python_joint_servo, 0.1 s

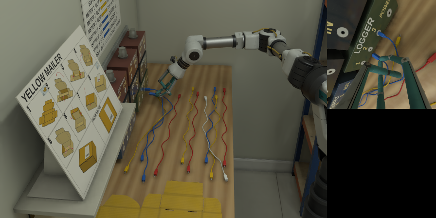R joints 113 103 -107 90 -102 51 13, 524 -704 65, 57 -24 -79, -73 30 -62, 31, tips 0 53 154, 1 -1 195, -11 2 198. Torso joints 258. Base. Camera 891 945 1038, -20 -82 -53, -97 25 -3
arm.servo_j([1.964, 1.800, -1.866, 1.573, -1.783, 0.884, 0.230])
arm.gripper.move(0.031)
arm.move_thumb(0.000, 0.053, 0.154)
arm.move_index(0.001, -0.001, 0.195)
arm.move_middle(-0.011, 0.002, 0.198)
torso.move(0.258)
base.move(0.000, 0.000, 0.000)

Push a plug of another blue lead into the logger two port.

arm.servo_j([1.955, 1.776, -1.889, 1.543, -1.773, 0.852, 0.230])
arm.gripper.move(0.043)
arm.move_thumb(0.000, 0.053, 0.155)
arm.move_index(-0.022, -0.001, 0.185)
arm.move_middle(0.009, -0.004, 0.191)
